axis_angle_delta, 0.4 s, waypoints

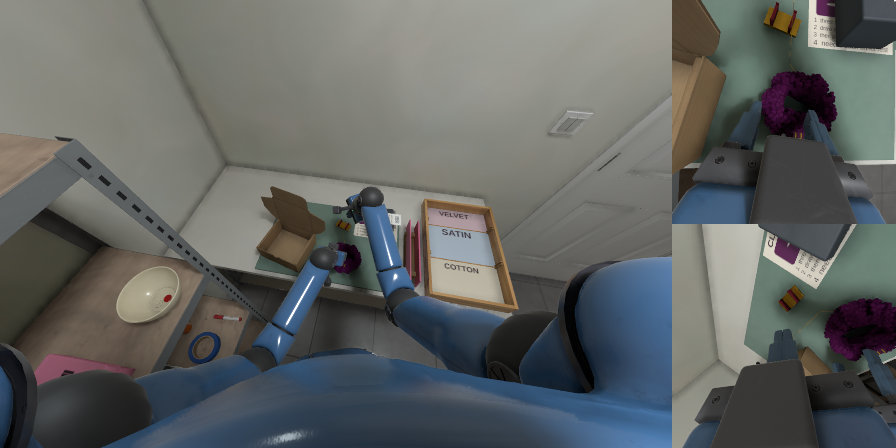R 637 -133 183, 44 16 -89, -84 -27 -46, 0. L 517 -59 91, 50 -24 -83, -42 -91 1, 62. Base. Head -7 55. Camera 102 -9 896, 57 -7 -82, -12 -99 0

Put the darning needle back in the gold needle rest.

right position: 3.3 -0.2 -7.7; rotation: 0.56 0.16 -0.81 40.8
left position: 0.5 0.6 -0.1; rotation: 0.54 0.76 -0.36 3.9
base: 0.0 0.0 0.0
head: 0.1 0.0
